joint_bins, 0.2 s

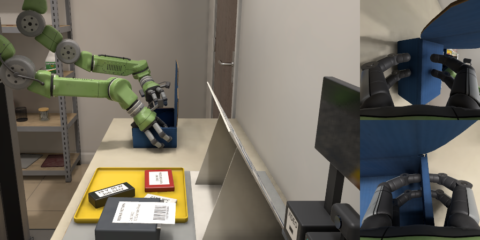R joints -16 -27 51 59 -4 -51 129, 562 -113 18, 68 -2 -73, -2 -100 1, 5, tips 19 -4 128, 18 17 130, -18 18 130, -18 -3 129. L joints 15 -22 60 43 83 -87 99, 536 106 72, 41 -73 -55, 2 -60 80, 36, tips 18 26 130, 18 -25 131, -18 -27 131, -18 32 132. Torso joints 775. Base. Camera 574 -1304 456, 2 96 -29, 100 -2 1

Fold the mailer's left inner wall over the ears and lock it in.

128 127 130 126 128 129 128 0 128 128 128 128 128 128 128 128 128 128 128 128 113 111 134 151 87 153 136 53 128 126 128 128 130 127 128 130 127 128 126 127 128 128 128 128
